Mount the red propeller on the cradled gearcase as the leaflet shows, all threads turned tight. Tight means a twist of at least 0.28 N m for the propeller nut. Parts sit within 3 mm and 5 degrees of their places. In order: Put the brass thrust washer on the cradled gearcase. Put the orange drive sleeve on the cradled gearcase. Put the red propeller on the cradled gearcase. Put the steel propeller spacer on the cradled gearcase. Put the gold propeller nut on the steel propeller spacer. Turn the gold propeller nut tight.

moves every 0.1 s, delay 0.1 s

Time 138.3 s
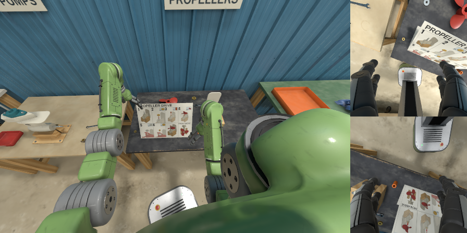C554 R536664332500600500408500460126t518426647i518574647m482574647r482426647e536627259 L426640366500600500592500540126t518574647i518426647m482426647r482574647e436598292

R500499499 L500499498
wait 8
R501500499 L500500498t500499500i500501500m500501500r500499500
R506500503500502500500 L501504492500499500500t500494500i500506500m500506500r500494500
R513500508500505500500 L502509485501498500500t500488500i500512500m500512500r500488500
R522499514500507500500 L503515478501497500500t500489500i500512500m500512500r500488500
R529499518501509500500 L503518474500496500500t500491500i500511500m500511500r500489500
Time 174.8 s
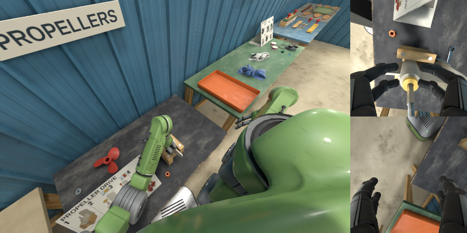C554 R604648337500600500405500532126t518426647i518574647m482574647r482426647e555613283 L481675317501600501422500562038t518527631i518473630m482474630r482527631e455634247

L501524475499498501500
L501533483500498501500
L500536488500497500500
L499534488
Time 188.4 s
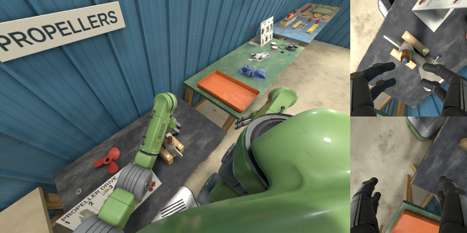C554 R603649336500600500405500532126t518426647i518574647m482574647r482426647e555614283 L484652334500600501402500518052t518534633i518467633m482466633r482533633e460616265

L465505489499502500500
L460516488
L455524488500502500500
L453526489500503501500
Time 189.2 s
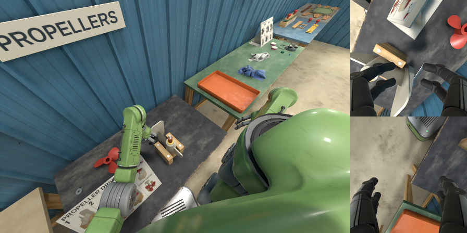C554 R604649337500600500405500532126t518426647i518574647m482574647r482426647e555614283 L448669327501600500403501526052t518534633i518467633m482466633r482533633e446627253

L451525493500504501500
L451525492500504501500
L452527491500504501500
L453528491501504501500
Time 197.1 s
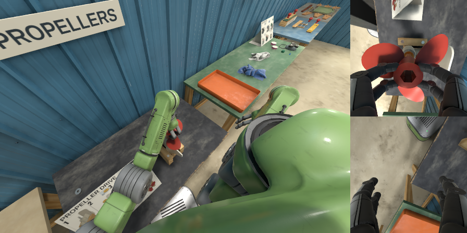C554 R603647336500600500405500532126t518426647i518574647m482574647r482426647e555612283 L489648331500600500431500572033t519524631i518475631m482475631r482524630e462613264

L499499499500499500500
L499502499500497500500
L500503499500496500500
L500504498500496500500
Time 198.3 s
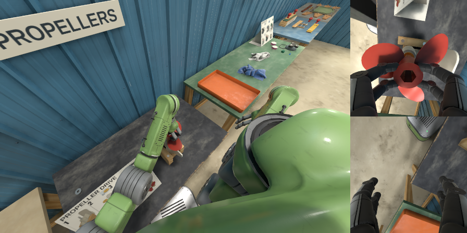C554 R603647336500600500405500532126t518426647i518574647m482574647r482426647e555613283 L489655332500600500424500565032t519523631i518475631m482475631r482524630e462615263

L499504498
L499503499
L499503499
L500503499
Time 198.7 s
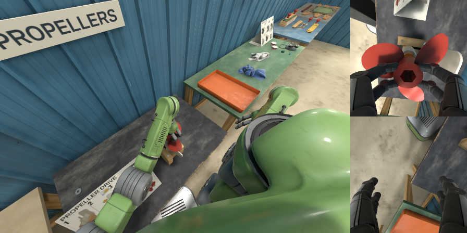C554 R603647336500600500405500532126t518426647i518574647m482574647r482426647e555613283 L489657332500600500424500565032t519523631i518475631m482475631r482524630e461617263

L500504498
L500504499
L499504499
L499503499
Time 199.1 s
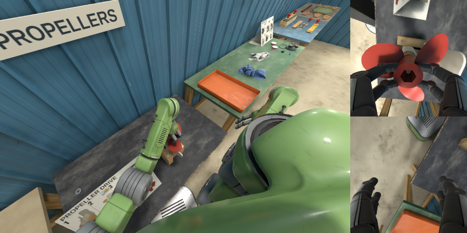C554 R603647336500600500405500532126t518426647i518574647m482574647r482426647e555613283 L489659332500600500424500565032t519523631i518475631m482475631r482524630e461618262

L500503498
L500503498
L500504498
L499504499
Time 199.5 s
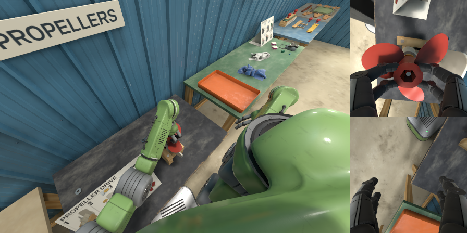C554 R603647336500600500405500532126t518426647i518574647m482574647r482426647e555613283 L489662331500600500424500565032t519523631i518475631m482475631r482524630e461619262

L499504499
L500504499
L500504498
L500503499
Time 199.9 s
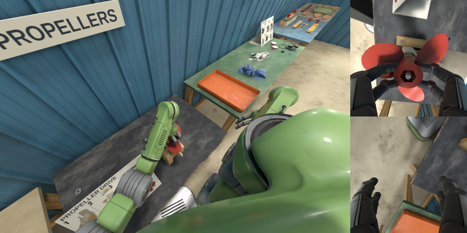C554 R603647336500600500405500532126t518426647i518574647m482574647r482426647e555613283 L489664332500600500424500565032t519523631i518475631m482475631r482524630e461621262

L499503499
L499503499
L500504499
L500504498
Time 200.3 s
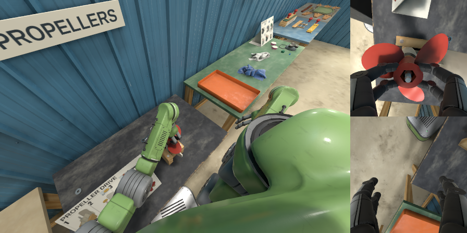C554 R603648336500600500405500532126t518426647i518574647m482574647r482426647e555613283 L489666332500600500424500565032t519523631i518475631m482475631r482524630e461622261

L500503498
L500504499
L500502499
hold
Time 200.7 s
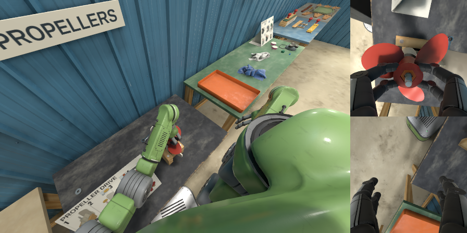C554 R603647336500600500405500532126t518426647i518574647m482574647r482426647e555613283 L489668332500600500424500565032t519523631i518475631m482475631r482524630e461623261

L499498499
hold
hold
hold
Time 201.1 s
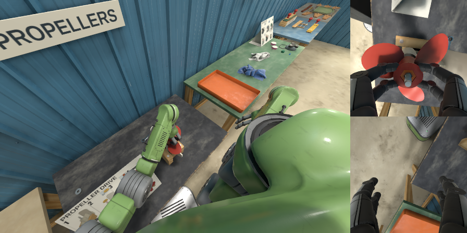C554 R603648336500600500405500532126t518426647i518574647m482574647r482426647e555613283 L488668332500600500424500565032t519523631i518475631m482475631r482524630e461623261

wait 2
L500499498t500492496i500512496m500511496r500489496
Lt500499500i500501500m500501500r500499500
Lt500501500i500499500m500499500r500501500
Lt500502500i500498500m500498500r500502500
Lt500503500i500497500m500497500r500503500
L499500499t500503500i500497500m500497500r500503500
Lt500508501i500493501m500493501r500508501
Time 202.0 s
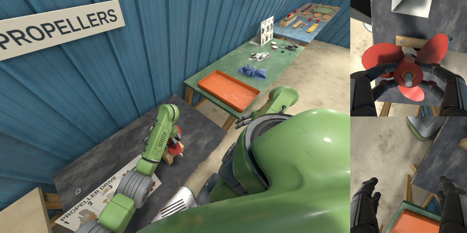C554 R603648336500600500405500532126t518426647i518574647m482574647r482426647e555613283 L489668332500600500424500565037t519526631i518473631m482473631r482526631e461623261

Lm500495501
Li500496501r500505501
Lt499501500
hold
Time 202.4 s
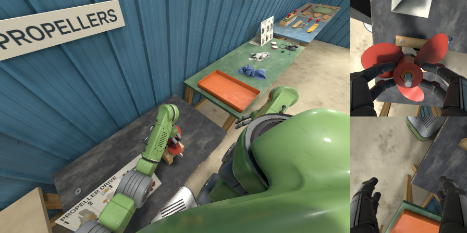C554 R603647336500600500405500532126t518426647i518574647m482574647r482426647e555613283 L488668332500600500424500565050t519533632i518467632m482467632r482533632e461623261

hold
L500495499
L500488499
L499479498
L498471498
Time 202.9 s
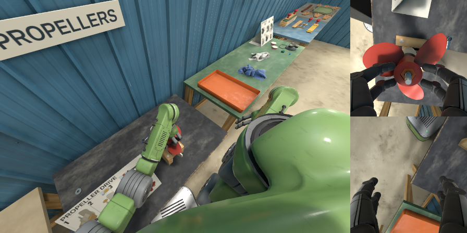C554 R603648336500600500405500532126t518426647i518574647m482574647r482426647e555613283 L489665332500600500424499565050t518533632i518467632m482467632r482533632e461621262

L495468497
L491471496499499500500
L483480494
L476492491500498500500
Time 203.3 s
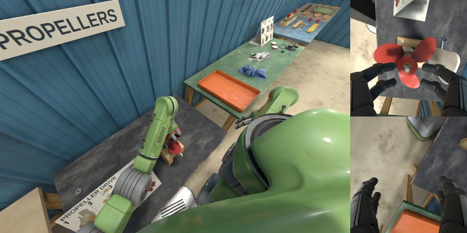C554 R603648336500600500405500532126t518426647i518574647m482574647r482426647e555613283 L486653331500600500423500564050t518533632i518467632m482467632r482533632e460615262

L467504489500498500500
L459512487500498500500
L453515486500497500500
L449513486
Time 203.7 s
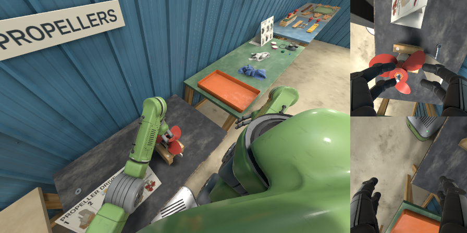C554 R603647336500600500405500532126t518426647i518574647m482574647r482426647e555613283 L471655327500600500422500562050t518533632i518467632m482467632r482533632e452618254

L447510486499498501500
L447509486499498501500
L447508486500497501500
L447509485500497501500
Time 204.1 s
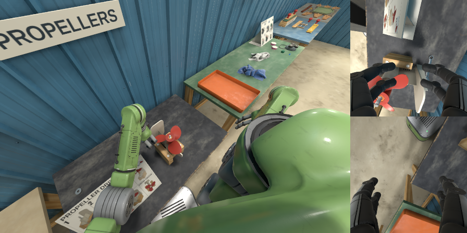C554 R604647337500600500405500532126t518426647i518574647m482574647r482426647e555613283 L450660321501600500420500559050t518533632i518467632m482467632r482533632e446621247

L447511483
L449513482500498501500
L450516481500497501500
L452519480
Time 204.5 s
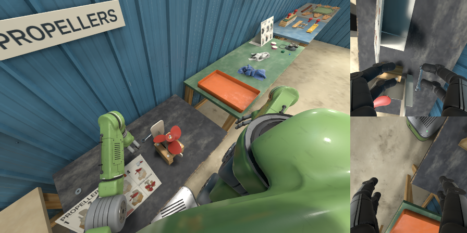C554 R604647337500600500405500532126t518426647i518574647m482574647r482426647e556613283 L428665315500600500417500556050t518533632i518467632m482467632r482533632e441624241

L454523479500498501500
L456525478500498501500
L457527477500497501500
L458528477
